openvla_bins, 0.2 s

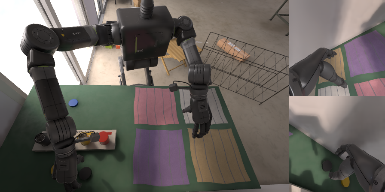R -254 299 534, -6 55 83, 3 83 -55, 70, tips 15 4 124, 23 89 126, 7 89 125, -10 41 66, -22 39 59. L 195 116 590, -6 55 84, -26 -82 51, 96, tips 15 12 123, 21 -106 124, 4 -106 125, -13 -107 122, -28 -104 102. Base. Camera 1529, 6 -55 -83

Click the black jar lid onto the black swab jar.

127 142 149 129 128 128 185 128 128 128 128 128 128 128 128 128 128 128 128 128 128 128 128 128 128 128 128 128 255 128 128 128 128 128 128 128 128 128 128 128 128 128 128 128 128 128 128
